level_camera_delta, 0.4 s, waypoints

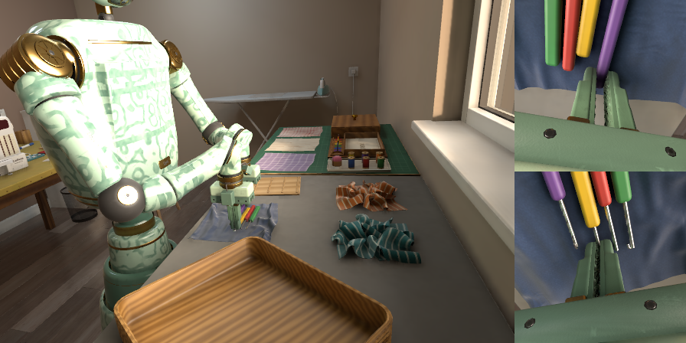R -96 437 833, 0 100 0, 96 0 -28, 3. L -78 435 973, 0 100 1, -96 0 29, 10. Base. Camera 454, -3 33 95, 100 8 0

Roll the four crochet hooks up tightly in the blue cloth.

R499493500499499500501 L500483499500500500498 B500500500
